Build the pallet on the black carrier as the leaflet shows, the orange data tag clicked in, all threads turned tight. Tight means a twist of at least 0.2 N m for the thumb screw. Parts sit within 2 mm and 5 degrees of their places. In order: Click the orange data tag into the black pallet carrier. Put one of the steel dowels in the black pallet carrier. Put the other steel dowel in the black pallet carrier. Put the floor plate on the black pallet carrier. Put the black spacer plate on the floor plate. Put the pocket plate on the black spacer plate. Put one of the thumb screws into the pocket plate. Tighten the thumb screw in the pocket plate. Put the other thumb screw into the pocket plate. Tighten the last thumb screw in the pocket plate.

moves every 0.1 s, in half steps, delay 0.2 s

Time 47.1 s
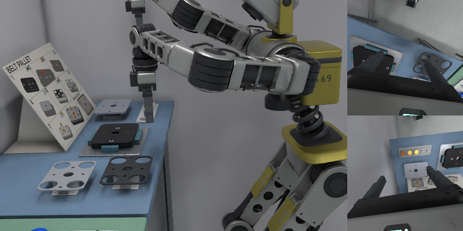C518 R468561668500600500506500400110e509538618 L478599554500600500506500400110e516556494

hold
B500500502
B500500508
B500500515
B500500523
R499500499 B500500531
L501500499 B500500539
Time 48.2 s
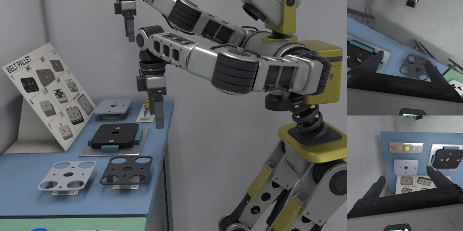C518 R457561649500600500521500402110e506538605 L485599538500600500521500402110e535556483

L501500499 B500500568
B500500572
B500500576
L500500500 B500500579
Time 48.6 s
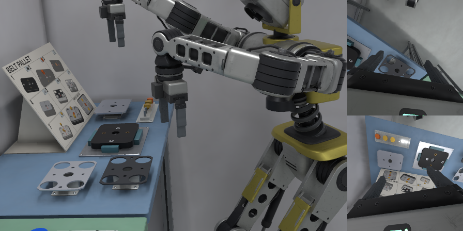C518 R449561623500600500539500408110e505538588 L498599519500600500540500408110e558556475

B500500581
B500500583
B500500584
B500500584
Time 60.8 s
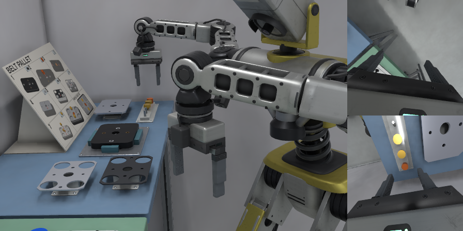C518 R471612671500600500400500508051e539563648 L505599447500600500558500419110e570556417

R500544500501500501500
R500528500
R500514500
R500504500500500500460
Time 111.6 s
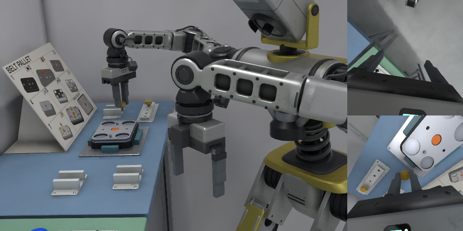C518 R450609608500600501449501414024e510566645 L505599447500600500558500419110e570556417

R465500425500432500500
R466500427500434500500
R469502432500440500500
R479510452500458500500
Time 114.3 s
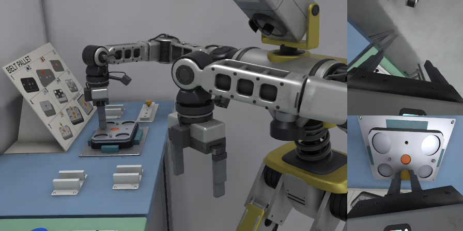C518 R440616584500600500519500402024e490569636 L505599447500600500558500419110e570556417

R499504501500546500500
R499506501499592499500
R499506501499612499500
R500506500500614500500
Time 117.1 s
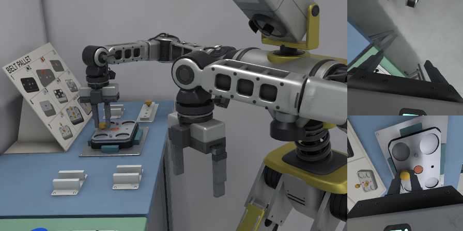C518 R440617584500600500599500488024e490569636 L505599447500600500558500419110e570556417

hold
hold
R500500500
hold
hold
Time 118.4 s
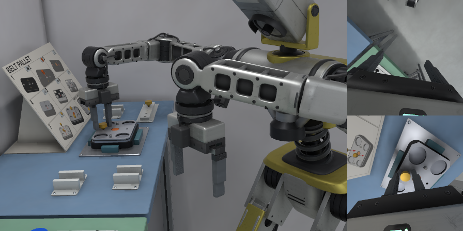C518 R439617584500600499567501574034e490568636 L505599447500600500558500419110e570556417

R500500500500388500500
R500500500500388500500
R499500499500386500500
R500500500500386500500
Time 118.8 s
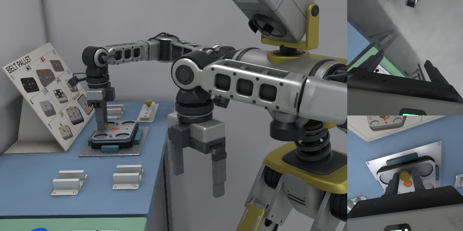C518 R439617585500600500490500599034e490568636 L505599447500600500558500419110e570556417

R500500500500388500500
R500500500499388501500
R500500500499388501500
R500500500501388501500
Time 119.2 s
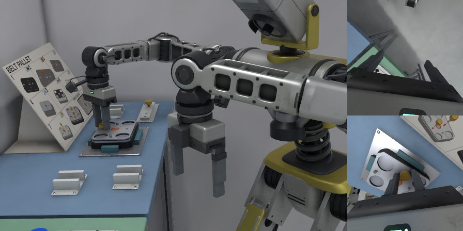C518 R439617584500600499419500558034e490568636 L505599447500600500558500419110e570556417

R500500500501388501500
R500500500500388500500
R500500500500388500500e499506501
R500500500500388500500
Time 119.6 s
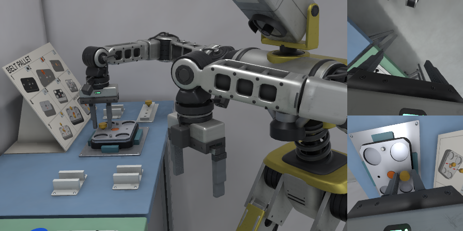C518 R439617584500600499402499479034e491568636 L505599447500600500558500419110e570556417

R500500500501388501500
R500500500501388501500
R500500500500386500500
R500502500501386499500
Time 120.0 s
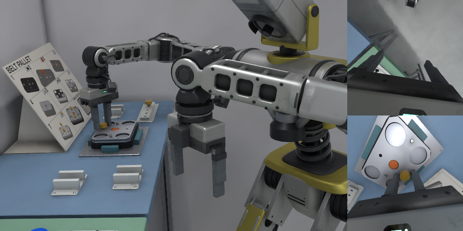C518 R439617585499600500450499413034e491568636 L505599447500600500558500419110e570556417

R500500500500404500484
R500500500500482500500
R500500500500564500500
R500500500500604500500
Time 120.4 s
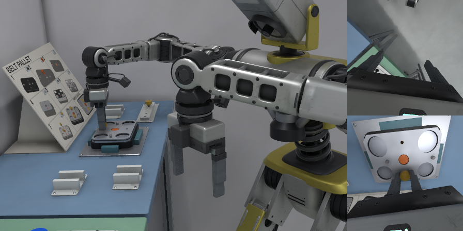C518 R439618584500600500503500400024e490568636 L505599447500600500558500419110e570556417

R500500500500612500500
R500500500500612500490
R500500500500612500500
R500500500500614500500
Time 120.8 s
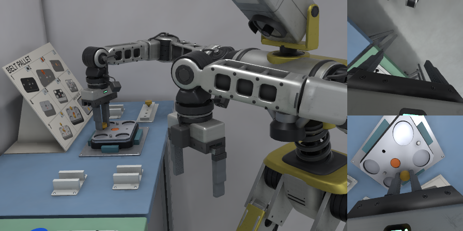C518 R439618585500600500431500428024e490568636 L505599447500600500558500419110e570556417

R500500500500614500500
R499500499499612499500
R499500499499612499500e497506500
R499500499500612500500
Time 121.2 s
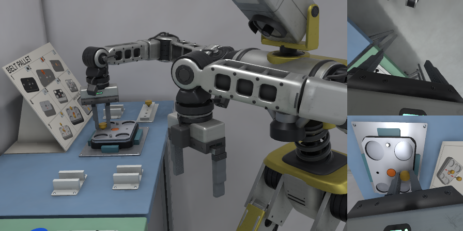C518 R440618585500600500400500504024e490568636 L505599447500600500558500419110e570556417

R499500499500612500500
R499500499499612501500
R499500499499614501500
R497500500500614500500
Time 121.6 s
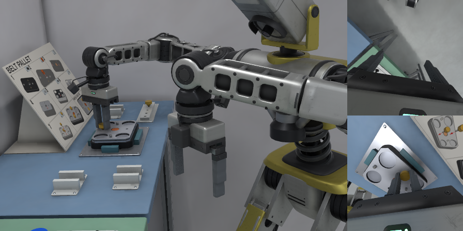C518 R440618585500600500436500576024e490568636 L505599447500600500558500419110e570556417

R497500500500612500500
R497500500499612501500
R497500500499612501500
R497500500499612501500
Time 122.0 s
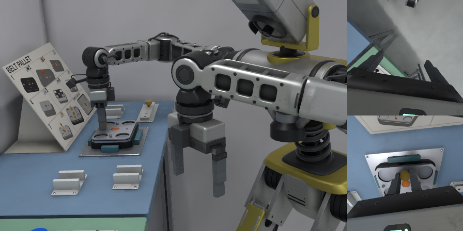C518 R440618584500600500514500599024e490568636 L505599447500600500558500419110e570556417

R497500500499614501500
R497500500499614501500
R497500500499612501500e499504501
R499500501499612501500
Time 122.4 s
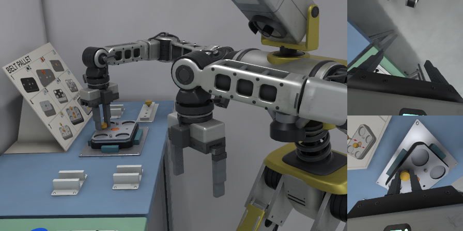C518 R440618584500600500583500556024e490568635 L505599447500600500558500419110e570556417

R499500501499606501500
R499500501499566501500
R499500501499524501500
hold
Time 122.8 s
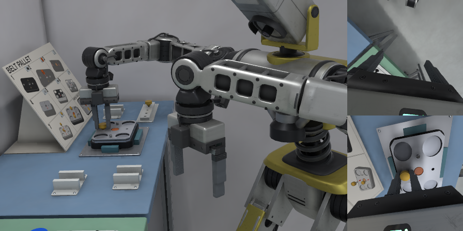C518 R440618584500600500599500490024e490568636 L505599447500600500558500419110e570556417

hold
R499500501501454501510
R499500501501406501500
R500500500500388500500
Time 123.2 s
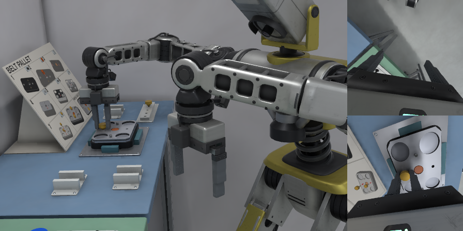C518 R440618584500600499600500491024e490568636 L505599447500600500558500419110e570556417

R500500500500388500500
R500500500500388500500
R500500500500386500500
R500500500500386500500
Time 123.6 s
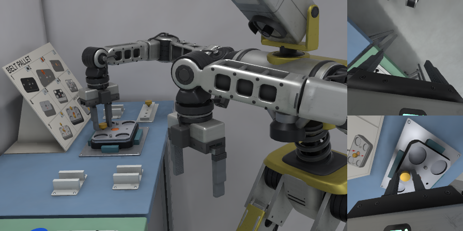C518 R439618585500600500567500574034e490568635 L505599447500600500558500419110e570556417

R500500500500388500500
R500500500499388501500
R500500500499388501500
R500500500501388501500
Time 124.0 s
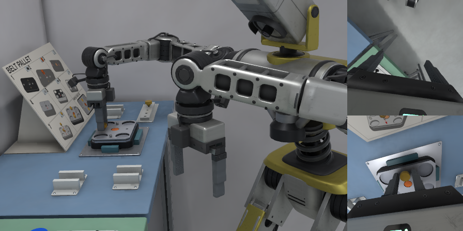C518 R439618585500600499489501599034e490568636 L505599447500600500558500419110e570556417

R500500500501388501500
R500500500500388500500
R500500500500388500500
R500500500500388500500
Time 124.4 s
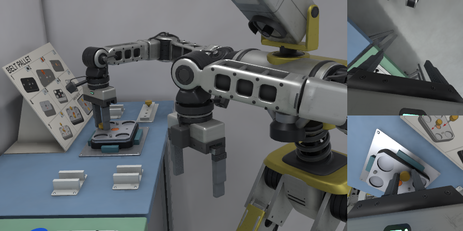C518 R439618585500600500419500559034e491567636 L505599447500600500558500419110e570556417

R500500500500388500500
R500500500500388500500
R500500500501388501500e499506501
R500500500501386501500
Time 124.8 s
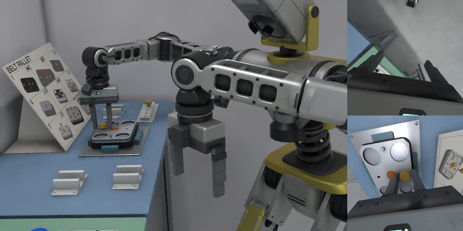C518 R439618585500600499402500479034e491567636 L505599447500600500558500419110e570556417

R500498500500386500500
R500500500500388500500
R500500500500388500500
R500500500500388500500
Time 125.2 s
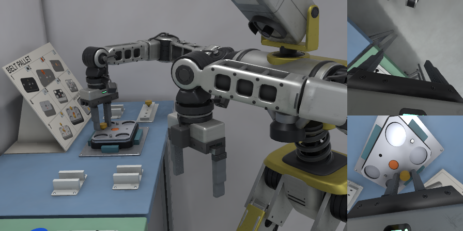C518 R439618585500600499450499413034e491568636 L505599447500600500558500419110e570556417

R500500500500404500484
R500500500501480501500
R500500500500564500500
R500500500500604500500
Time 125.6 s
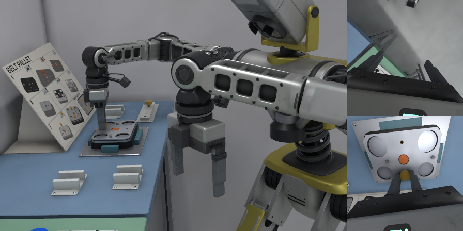C518 R439618584500600499503499400024e491568636 L505599447500600500558500419110e570556417

R500500500500612500500
R500500500500612500490
R500500500499614499500
R500500500499614499500
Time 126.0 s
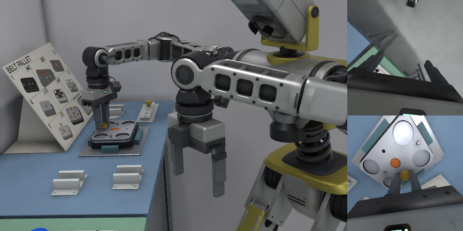C518 R439618585499600500431499428024e491568636 L505599447500600500558500419110e570556417

R500500500499612499500
R499500499500612500500
R499500499500612500500e497506500
R499500499499612499500
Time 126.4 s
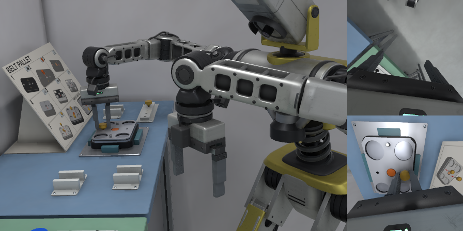C518 R440618585500600500400500504024e491567636 L505599447500600500558500419110e570556417

R499500499499612499500
R499500499500614500500
R499500499499614501500
R497500500499612501500
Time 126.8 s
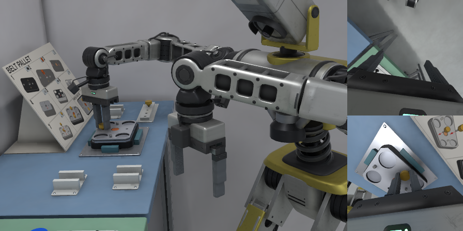C518 R440618585500600500436500577024e490568636 L505599447500600500558500419110e570556417

R497500500499612499500
R497500500499612499500
R497500500499612501500
R497500500499614501500
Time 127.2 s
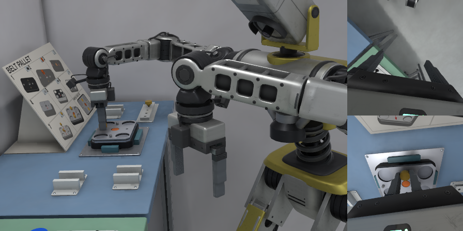C518 R440618584500600500514500599024e490568635 L505599447500600500558500419110e570556417

R497500500499614501500
R497500500499612501500e499504501
R497500500499612501500
R499500501499614501500
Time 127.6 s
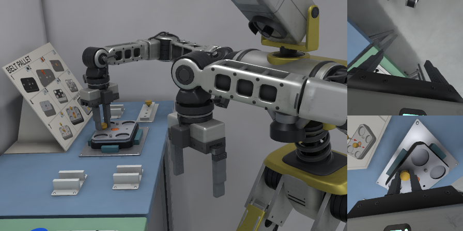C518 R440618584500600500583500556024e490568635 L505599447500600500558500419110e570556417

R499500501499606501500
R499500501500566500500
R499500501500524500500
hold
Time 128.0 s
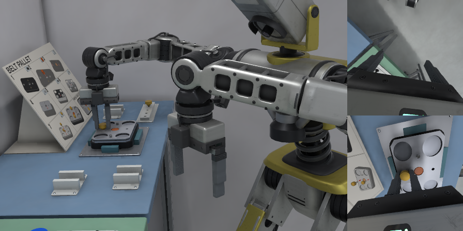C518 R440618584500600500600500492024e490568636 L505599447500600500558500419110e570556417

hold
R499500501500452500510
R499500501500406500500
R499500501500388500500
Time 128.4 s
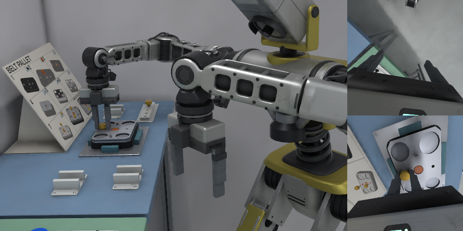C518 R439618584500600500600500501033e490568635 L505599447500600500558500419110e570556417

R500500500500388500500
R500500500500388500500
R500500500500388500500
R500500500500388503500
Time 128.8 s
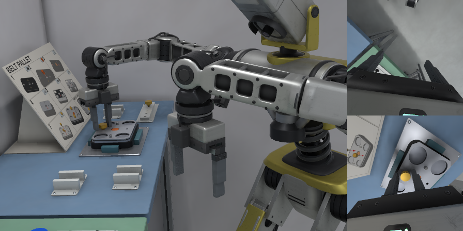C518 R439618585500600500567500574034e490568635 L505599447500600500558500419110e570556417

R501500499500388503500
R500500500500386500500
R500500500500386500500
R500500500500388500500e499506501
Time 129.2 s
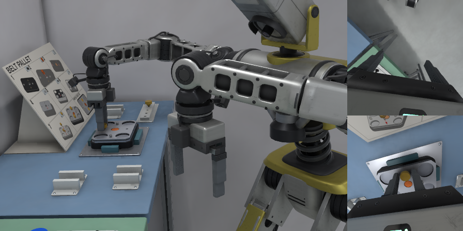C518 R439618584499600500500500600034e491567636 L505599447500600500558500419110e570556417

R501500501501388501500
R500500500501388501500
R500502500500388500500
R500500500500388500500
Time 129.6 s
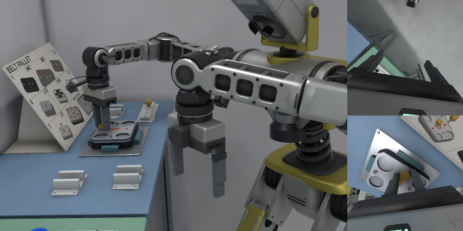C518 R439618585499600500419500559034e491568636 L505599447500600500558500419110e570556417

R500500500500388500500
R500500500501388501500
R500500500501388501500
R500500500500388500500
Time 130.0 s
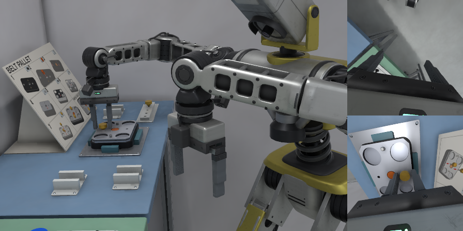C518 R439618585500600499401500490034e491568636 L505599447500600500558500419110e570556417

R500500500500388500500
R500500500500388500500
R500500500501386501500
R500500500501386501500
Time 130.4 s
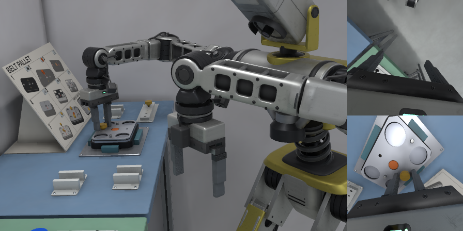C518 R439618584499600499450499413034e491567636 L505599447500600500558500419110e570556417

R500500500500404500484
R500500500501482499500
R500500500500564500500
R500500500500604500500e499504501
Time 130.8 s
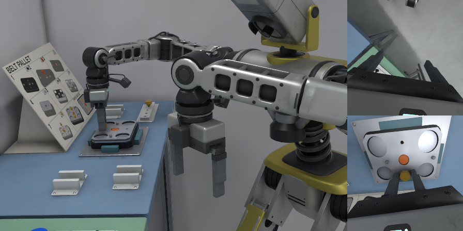C518 R439618585500600500503500400034e491567636 L505599447500600500558500419110e570556417

R500500500499612499500
R500500500500612500500
R500500500500612500500
R500500500500612500492
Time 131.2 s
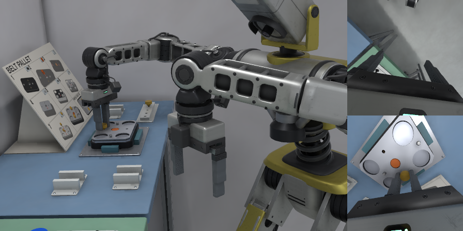C518 R440618585500600500430500428023e491568636 L505599447500600500558500419110e570556417

R499500499500612500500
R499500499500612500500
R499500499500612500500
R499500499497614500500
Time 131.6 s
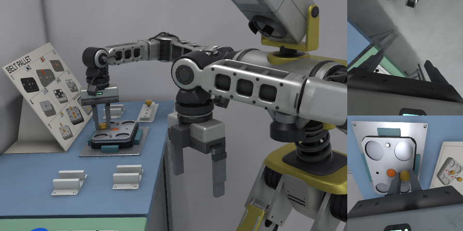C518 R440618585500600500400500503023e490568636 L505599447500600500558500419110e570556417

R499500499497614500500
R499500499500612500500
R499500499500612500500e497506500
R499500499500612500500
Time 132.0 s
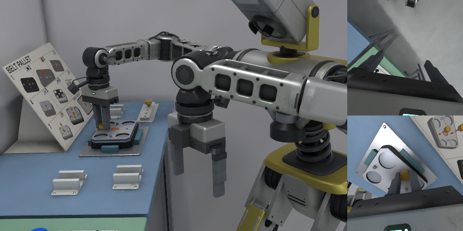C518 R440618585500600500436500577023e491567636 L505599447500600500558500419110e570556417

R497500500500612500500
R497500500500612500500
R497500500499614501500
R497500500499614501500
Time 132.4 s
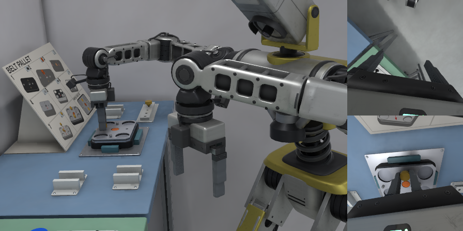C518 R440618585500600500514500599023e490568636 L505599447500600500558500419110e570556417

R497500500499612501500
R497500500497612500500
R497500500497612500500
R497500500500614500500
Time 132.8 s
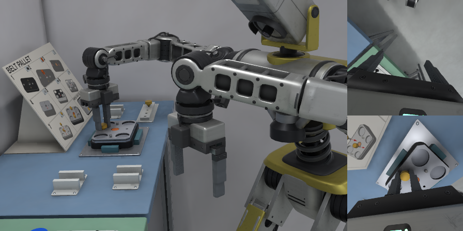C518 R440618584500600500583500556023e490568636 L505599447500600500558500419110e570556417

R499500501500606500500
R499500501500566500500
R499500501500524500500
hold
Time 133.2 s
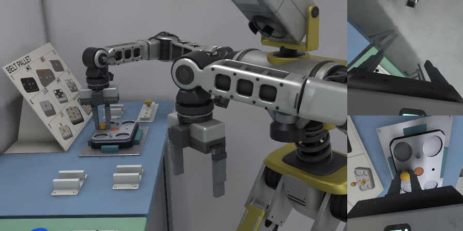C518 R440618584500600500599500490023e491567636 L505599447500600500558500419110e570556417

hold
R499500501500454500510
R499500501500406500500e499506501
R500500500500388500500
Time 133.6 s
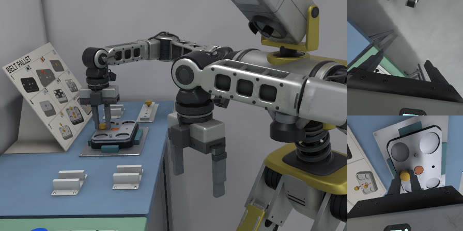C518 R440618584500600500600500491023e491567636 L505599447500600500558500419110e570556417

R499500499500388500500
R500500500501388501500
R500500500501388501500
R500500500500386500500
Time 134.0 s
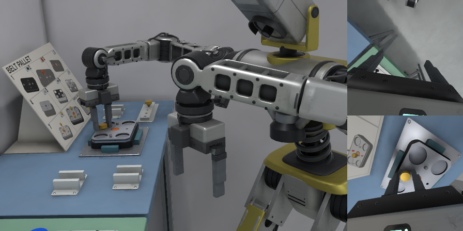C518 R439618585500600500567500574033e490568635 L505599447500600500558500419110e570556417

R500500500500386500500
R500500500500388500500
R500500500500388500500
R500500500500388500500
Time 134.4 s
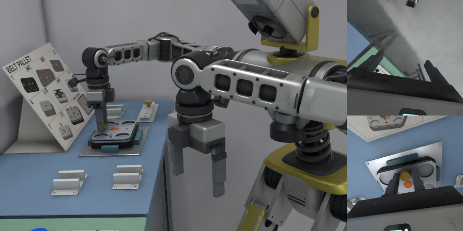C518 R439618585500600500489500599033e490568636 L505599447500600500558500419110e570556417

R500500500500388500500
R500500500500388500500
R500500500500388500500
R500500500500388500500
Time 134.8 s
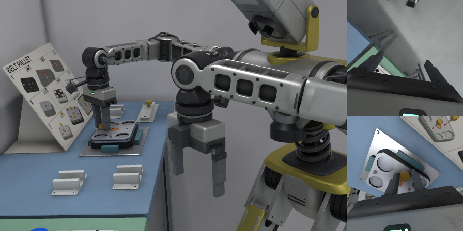C518 R439618585500600500426500567033e490568635 L505599447500600500558500419110e570556417

R500500500500388500500
R500500500500388500500e500504503
R500500500500388500500
R500500500500386500500
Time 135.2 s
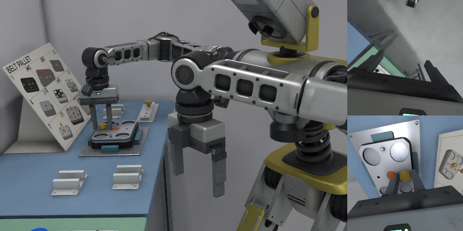C518 R439618585500600500402500479033e490568635 L505599447500600500558500419110e570556417

R500500500500386500500
R500500500500388500500
R500500500500388500500
R500500500500388500500
